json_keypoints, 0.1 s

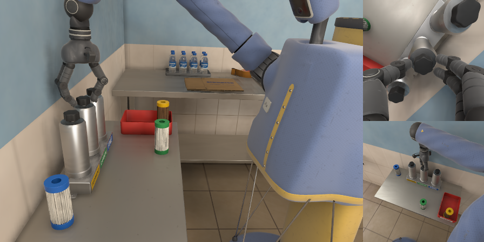R 779 -37 238, 5 -1 -100, 87 50 4, 46, tips 0 -35 176, 15 34 178, -15 33 178. Base. Camera 583 807 511, -13 -91 -39, -99 12 5
{"arm": {"points": [772.6, -36.3, 358.1, 750.2, -53.2, 236.9, 807.3, -20.6, 239.6], "thumb": [0.0, -34.9, 176.2], "index": [15.2, 33.8, 178.2], "middle": [-15.2, 33.0, 177.6]}, "base": [0.0, 0.0, 0.000]}

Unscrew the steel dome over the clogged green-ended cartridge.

{"arm": {"points": [772.7, -35.9, 358.5, 746.5, -40.2, 237.2, 809.9, -32.8, 240.1], "thumb": [0.0, -32.5, 176.7], "index": [15.2, 30.7, 178.2], "middle": [-15.2, 30.6, 178.0]}}
